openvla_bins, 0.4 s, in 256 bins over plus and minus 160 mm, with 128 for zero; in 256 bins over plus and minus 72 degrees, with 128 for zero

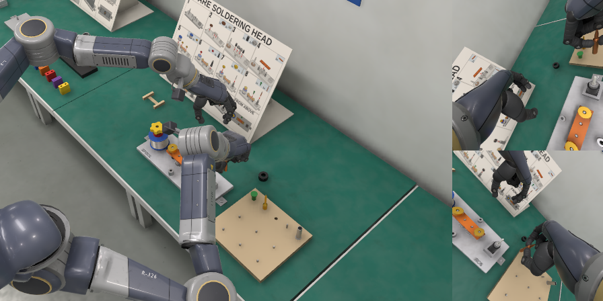R 3 35 1252, 4 63 77, 54 -67 52, 0, tips 17 36 106, 19 54 108, 7 45 63, -10 42 56, -22 42 51. L -33 -85 1371, 0 67 74, -99 8 -7, 48, tips 15 -15 124, 24 -78 125, 6 -78 125, -10 -40 66, -21 -39 60. Base. Camera 1097, 0 -67 -74

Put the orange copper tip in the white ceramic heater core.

94 108 137 129 128 128 1 128 128 128 128 128 128 128 128 128 128 128 128 128 128 128 128 128 128 128 128 128 130 128 128 128 128 128 128 128 128 128 128 128 128 128 128 128 128 128 128
